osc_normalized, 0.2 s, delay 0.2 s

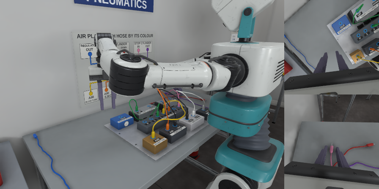R 570 -349 12, -12 -58 -80, -98 20 0, 36. L 419 421 171, 0 0 -100, -46 -89 0, 36. Base. Camera -167 799 462, 67 -66 -33, -70 -71 1

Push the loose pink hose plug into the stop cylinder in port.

[0.000, 0.000, 0.000, 0.000, 0.000, 0.000, 1.00, 0.000, 0.000, 0.000, 0.000, 0.000, 0.000, 0.44, 0.000, 0.000, 0.000]
